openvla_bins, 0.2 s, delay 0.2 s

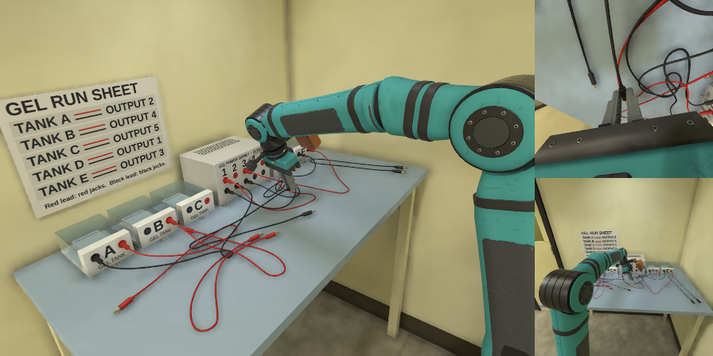R 71 22 1012, 35 75 56, -61 -27 74, 11. Camera 505, -7 -92 -40

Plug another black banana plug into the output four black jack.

121 116 139 124 78 107 0
